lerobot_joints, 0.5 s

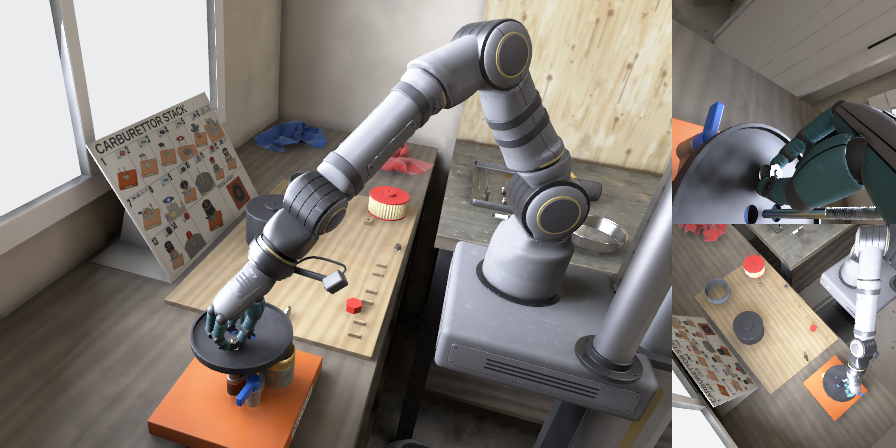R joints -17 29 29 104 -44 16 18, 441 343 966, 14 -10 -99, 57 82 -1, 3, tips 13 28 105, 13 50 105, 5 37 62. Torso joints 586. Base. Camera 209 779 1430, 21 -84 -49, -95 -29 9
{"j1.pos": -16.9, "j2.pos": 28.9, "j3.pos": 29.1, "j4.pos": 103.8, "j5.pos": -43.6, "j6.pos": 16.1, "j7.pos": 18.4, "grip.pos": 4, "thumb_x.pos": 12.9, "thumb_y.pos": 27.8, "thumb_z.pos": 104.6, "index_x.pos": 13.2, "index_y.pos": 49.9, "index_z.pos": 104.8, "middle_x.pos": 5.4, "middle_y.pos": 36.7, "middle_z.pos": 62.3, "t1.pos": 585.7, "forward.pos": 0.0, "left.pos": 0.0, "turn_left.pos": 0.0}

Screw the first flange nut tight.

{"j1.pos": -16.9, "j2.pos": 28.9, "j3.pos": 29.1, "j4.pos": 103.8, "j5.pos": -43.6, "j6.pos": 16.1, "j7.pos": 18.4, "grip.pos": 0, "thumb_x.pos": 15.9, "thumb_y.pos": 53.8, "thumb_z.pos": 93.6, "index_x.pos": 17.2, "index_y.pos": 27.9, "index_z.pos": 94.8, "middle_x.pos": 5.4, "middle_y.pos": 36.9, "middle_z.pos": 57.1, "t1.pos": 585.7, "forward.pos": -0.1, "left.pos": 0.0, "turn_left.pos": 0.0}
